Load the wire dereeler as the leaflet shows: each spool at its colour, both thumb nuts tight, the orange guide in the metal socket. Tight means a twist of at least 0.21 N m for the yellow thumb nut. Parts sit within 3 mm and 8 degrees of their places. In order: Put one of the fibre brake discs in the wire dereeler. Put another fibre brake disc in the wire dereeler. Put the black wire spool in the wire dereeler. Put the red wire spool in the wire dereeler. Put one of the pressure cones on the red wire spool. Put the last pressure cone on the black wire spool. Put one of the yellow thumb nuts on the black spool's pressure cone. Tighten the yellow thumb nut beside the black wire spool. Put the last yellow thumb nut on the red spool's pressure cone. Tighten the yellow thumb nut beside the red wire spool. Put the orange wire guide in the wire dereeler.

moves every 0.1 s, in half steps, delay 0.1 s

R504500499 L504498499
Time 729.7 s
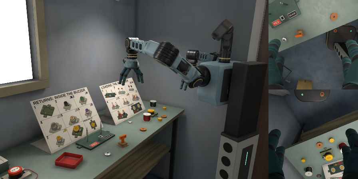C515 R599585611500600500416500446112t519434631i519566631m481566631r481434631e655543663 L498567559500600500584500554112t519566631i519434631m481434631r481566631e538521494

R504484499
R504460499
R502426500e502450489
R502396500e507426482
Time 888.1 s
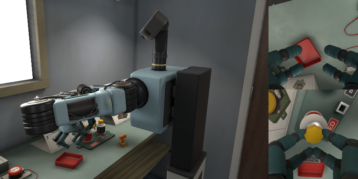C515 R434631531500600500593499462023t519482631i519521631m481505626r481494626e503580565 L433624467500600500429500430032t519524609i519476609m481476610r481524609e437558391

R487500515500666500500
R489500518502664500500
R494498522502664500500
R500498522500664500500
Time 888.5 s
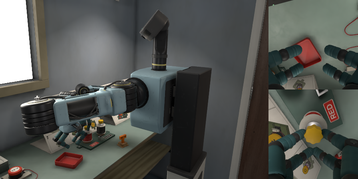C515 R431631534500600500530500405023t519482631i519520631m481505626r481494626e502583562 L433624467500600500429500430032t519524609i519476609m481476610r481524609e437558391

R507498523500666500500
R510498522500666502500
R514500520500650500500t500510496i500485495m500494497r500506497
R513500514500610500500t500502500i500497500m500499500r500501500e511524492
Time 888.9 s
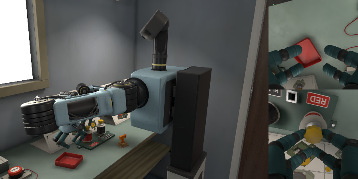C515 R432631538500600500447500415023t518482631i519521631m481505626r481494626e504587562 L433624467500600500429500430032t519524609i519476609m481476610r481524609e437558391

R510498508500568500500t500498500i500502500m500502500r500498500
Rt500496500i500504500m500504500r500496500
Rt500493499i500507499m500511501r500490501
Rt500493500i500507500m500514503r500487503
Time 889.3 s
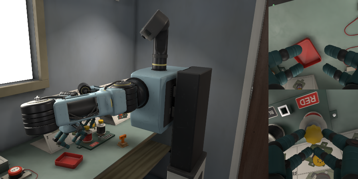C515 R433631539500600500424500435031t518477631i519524631m481509627r481489627e505589561 L433624466500600500429500430032t519524609i519476609m481476610r481524609e437558391

Rt500496500i500502500m500514503r500487503
Rt500499500i500499500m500511503r500490503
Rt500501500m500507502
R502500498500482500500r500496501
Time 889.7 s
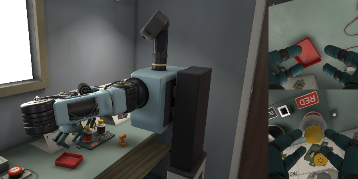C515 R433631539500600500424500435037t518473631i519527631m481523630r481477630e505589561 L433624466500600500429500430032t519524609i519476609m481476610r481524609e437558391

R497500493500438500500m500503501
R491500485500392500500
R490498480500358500500
R495498476500344500500
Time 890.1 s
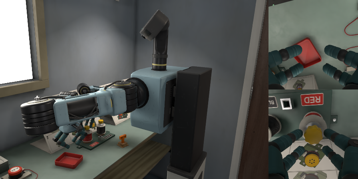C515 R432631537501600500459500409036t518474631i519526631m481526631r481475631e504586561 L433624466500600500429500430032t519524609i519476609m481476610r481524609e437558391

R499498476498338500500
R505498475498336500500
R512498475498336500500
R516498479500336500500
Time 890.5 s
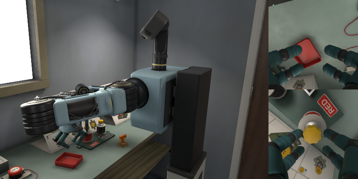C515 R431631534500600500533500406036t518474631i519526631m481526631r481475631e502583562 L433624466500600500429500430032t519524609i519476609m481476610r481524609e437558391

R521498482500336500500e503488514
R524498487500336500500e505490517
R527498491498336500500
R530500496500336500500
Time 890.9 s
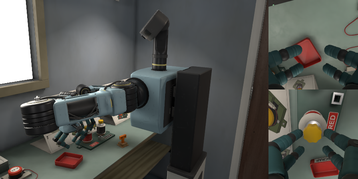C515 R434631531500600500597500476036t518474631i519526631m481526631r481475631e503580565 L433624466500600500429500430032t519524609i519476609m481476610r481524609e437558391

R529498503500336500500
R530500506500336500500
R525498513500336498500
R522500518500336498500
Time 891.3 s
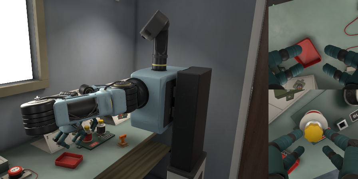C515 R438631531500600500581500559036t518474631i519526631m481526631r481475631e505578570 L433624466500600500429500430032t519524609i519476609m481476610r481524609e437558391

R519498523500336498500
R513498526498336500500
R509498527498336500500
R503498526500336500500
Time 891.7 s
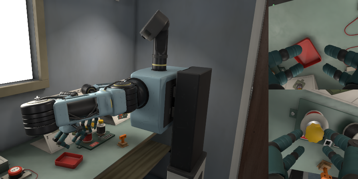C515 R440631535500600500506500600036t518474631i519526631m481526631r481475631e507574574 L433624466500600500429500430032t519524609i519476609m481476610r481524609e437558391

R497500525500336500500e501488506
R490498524500336500500
R486500521500336500500
R483498518500336500500
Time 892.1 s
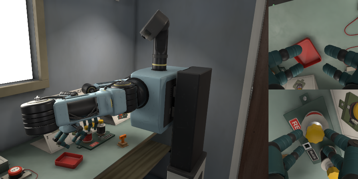C515 R439631538500600500427500568036t518474631i519526631m481526631r481475631e507572575 L433624466500600500429500430032t519524609i519476609m481476610r481524609e437558391

R480498512500336500500
R479498508500352500500t500509500i500491500m500490500r500509500
R484500503500390500500t500502500i500496499m500495499r500504500
R492498502500432500500t500501500i500498500m500497500r500501500
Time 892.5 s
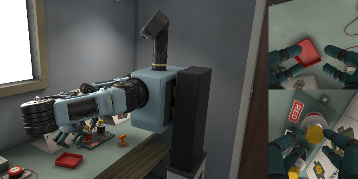C515 R436631540500600500400500495028t518479631i519523631m481521631r481479631e504569573 L433624466500600500429500430032t519524609i519476609m481476610r481524609e437558391

Rt500504500i500501500m500495500r500504500
R502498500t500504500
Rt500504500m500495500
Rt500499500m500497500r500504500
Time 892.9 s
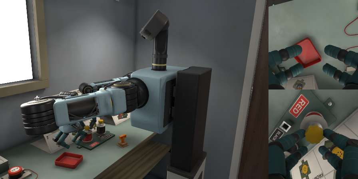C515 R435631540501600500402501481028t518480631i519525631m481517631r481482631e504569573 L433624466500600500429500430032t519524609i519476609m481476610r481524609e437558391

Rt500506498i500490497m500492497r500507498
Rt500512496i500481494m500484493r500515494
Rt500515495i500478492m500481491r500517492
R504498501500502502500t500514495i500479492r500514493
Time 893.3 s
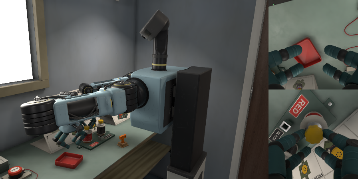C515 R435631540501600500402501481025t518482631i519522631m481505627r481493627e504569573 L433624466500600500429500430032t519524609i519476609m481476610r481524609e437558391

R510498500500538502500t500516494i500477492m500490495r500511495
R518498499500586500500m500490495
R524498497500630500500i500477491
R527498493500652500500t501516494i500475490m500488494r500512494
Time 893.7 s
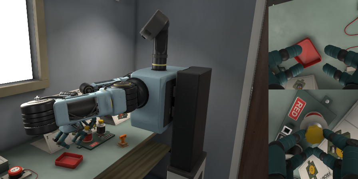C515 R437631540500600500401500515024t518483630i519522631m481505627r481493627e505569574 L433624466500600500429500430032t519524609i519476609m481476610r481524609e437558391

R526498487500660500500i500474490
R523498483500662500500
R518498478500664500500t500515494e505526495
R514498477500664500500
